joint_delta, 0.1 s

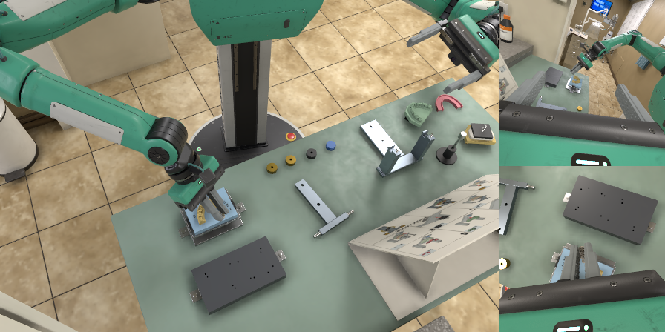R joints 102 51 -117 119 -108 41 28, 570 -158 106, 37 39 -84, 73 -68 0, 9. L joints -7 57 27 128 -47 59 -36, 430 293 332, 33 -94 -7, -92 -34 20, 110. Torso joints 662. Base. Camera 954 -160 899, -52 9 -85, 17 99 0

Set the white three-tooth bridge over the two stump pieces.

R482494508554376557706491 L499499500500499500499500 T501 B500500500
